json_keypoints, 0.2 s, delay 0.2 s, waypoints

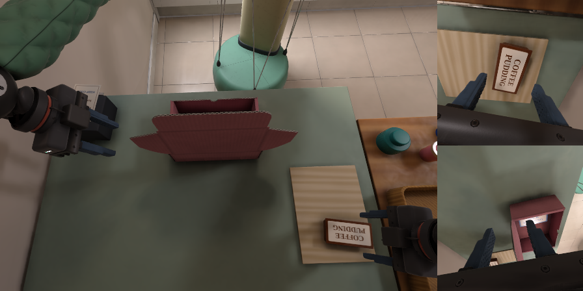R 983 -46 190, -18 36 -91, -90 -43 0, 50. L 940 534 89, 6 -18 -98, 96 29 1, 72. Base. Camera 1041 234 624, -29 -15 -95, -40 92 -2
{"right": {"points": [1003.9, -90.0, 300.1, 1014.6, -31.4, 190.2, 951.0, -61.3, 190.5]}, "left": {"points": [932.4, 556.4, 207.0, 984.0, 547.7, 89.5, 895.6, 520.8, 89.0]}, "base": [0.0, 0.0, 0.000]}

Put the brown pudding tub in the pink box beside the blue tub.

{"right": {"points": [1004.7, -90.4, 299.6, 1015.2, -31.8, 189.7, 951.6, -61.7, 190.1]}, "left": {"points": [936.5, 543.5, 147.9, 984.8, 533.9, 30.3, 902.2, 508.9, 30.1]}, "base": [0.5, -0.2, 0.001]}
